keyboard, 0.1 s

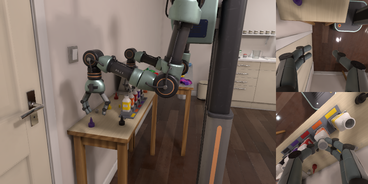R -42 363 1275, 0 100 1, -76 0 -65, 11, tips 0 -15 145, 12 15 146, -12 12 146. L -180 340 834, 0 100 0, 97 0 -25, 56, tips 0 37 145, 12 -36 147, -12 -36 147. Base. Camera 513, 1 28 96, 100 -2 0

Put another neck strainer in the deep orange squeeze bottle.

R> thumb 0 -3 0 index 0 3 0 middle 0 3 0
